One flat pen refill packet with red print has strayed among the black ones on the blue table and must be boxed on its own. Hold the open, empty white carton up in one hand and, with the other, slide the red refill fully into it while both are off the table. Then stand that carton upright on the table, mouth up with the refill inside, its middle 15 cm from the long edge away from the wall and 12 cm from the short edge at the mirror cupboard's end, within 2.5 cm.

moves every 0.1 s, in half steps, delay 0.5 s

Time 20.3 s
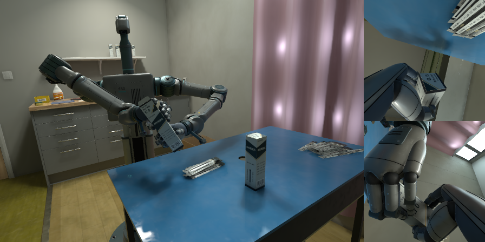C513 R481536412527518405587453516038t515518622i521570623m504570623r488570619l472569608e375488460 L486553416497465407587453515039t515483622i521429623m504429623r487429620l472432608e548531537

Lt500498500
L501502506t500505500i500493501m500494500r501494500l500493498
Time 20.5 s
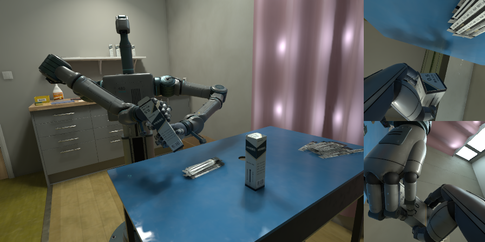C513 R481536412527518405587453516038t516518622i521570623m504570623r488570619l472569608e375488460 L486553416497465407587453515042t515485622i521427623m504427623r487427620l473430608e548531537

L500508516l500495499
L511508540i500495500l500496499
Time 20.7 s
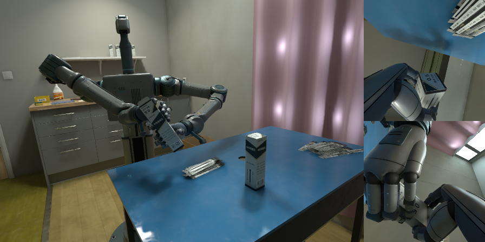C513 R481536412527518405587453516038t516518622i521570623m504570623r488570619l472569608e375488460 L486553416497465407587453515052t515488622i521422623m504420623r487419620l473421607e548531537

L532504567t500501500
R497504503499500504500 L551498582
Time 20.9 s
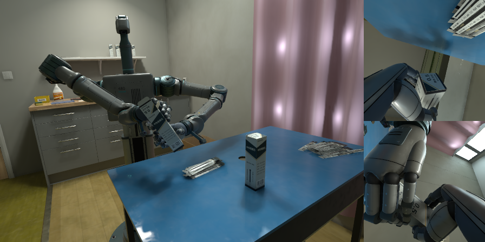C513 R481536412527518405587453516038t516518622i521570623m504570623r488570619l472569608e375488460 L486553416497465407587453515052t515487622i521420623m504419623r487418619l473418606e548531537

R490512508493500511500 L561490584
R481522510488500516500 L559488571
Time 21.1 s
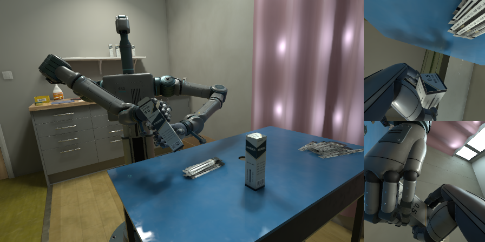C513 R481536412527518405587453516038t516518622i521570623m504570623r488570619l472569608e375488460 L486554419497465406587453515062t515491622i521414623m504414623r488413620l473413605e548531538

R476530515485500521500 L548488550500502500500
R472536514482502525500 L532490530
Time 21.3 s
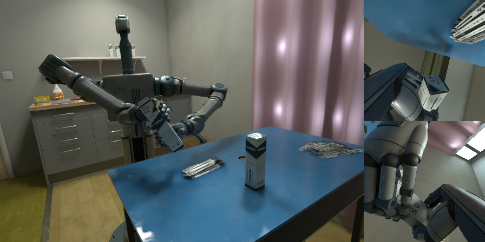C513 R481536412527518405587453516038t516518622i521570623m504570623r488570619l472569608e375488460 L489554424498465406587453516064t515492622i521413623m504413623r488412620l473412605e549526545

R472538516482500527500 L516496512
R470538516481500528500
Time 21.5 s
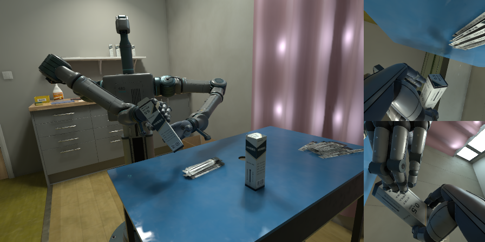C513 R480538413526516405589458517038t516518622i521571623m504570623r488570619l472569608e375487460 L498553436498465406587453516064t515492622i521413623m504413623r488412620l473412605e550519554

R470538516481500528500e505494503
R471542518482500527500e508500500
